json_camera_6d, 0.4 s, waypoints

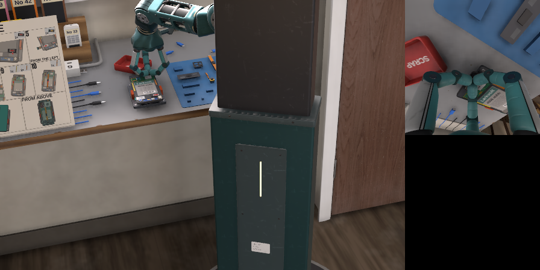R -160 -179 2017, 0 86 51, 23 50 -84, 4, tips 0 -10 136, 9 5 136, -9 5 136. Base. Camera 979, -5 -83 -55
{"arm": {"position": [-0.160, -0.179, 2.017], "rotation": [0.973, -0.118, 0.200, 0.232, 0.498, -0.835], "gripper": 0.004, "thumb": [0.000, -0.010, 0.136], "index": [0.009, 0.005, 0.136], "middle": [-0.009, 0.005, 0.136]}, "base": [0.000, 0.000, 0.000]}

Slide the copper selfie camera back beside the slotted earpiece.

{"arm": {"position": [-0.161, -0.178, 2.017], "rotation": [0.973, -0.119, 0.199, 0.232, 0.497, -0.836], "gripper": 0.009, "thumb": [0.000, -0.012, 0.136], "index": [0.012, 0.007, 0.136], "middle": [-0.012, 0.007, 0.136]}, "base": [0.000, 0.000, 0.000]}
